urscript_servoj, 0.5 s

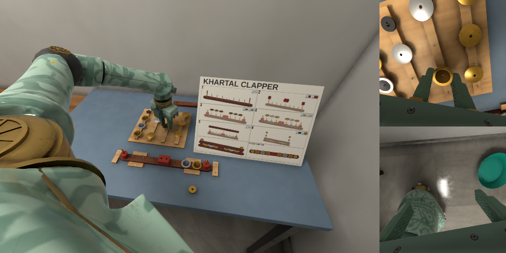R joints 34 -5 116 116 115 120 63, 48 -492 764, -1 0 -100, -72 -69 1, 110. L joints 86 71 -109 85 108 -72 42, 434 493 867, 1 1 -100, 10 -99 -1, 33. Torso joints 363. Base. Head 43 46. Camera 117 56 1401, 51 48 -72, 68 -73 0
servoj([0.5901, -0.0843, 2.0296, 2.0181, 2.0118, 2.1007, 1.1026]) # right
rq_move(0) # right
servoj([1.5019, 1.2419, -1.9028, 1.4916, 1.8861, -1.2633, 0.7256]) # left
rq_move(180) # left
set_torso([0.363])
set_base([0.000, 0.000, 0.0000])
set_head([0.7518, 0.7977])

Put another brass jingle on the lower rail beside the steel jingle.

servoj([1.5499, 1.3304, -1.8741, 1.7651, 1.8320, -1.3707, 0.6389]) # left
rq_move(202) # left
set_base([0.000, 0.000, -0.0001])
set_head([0.7501, 0.7978])
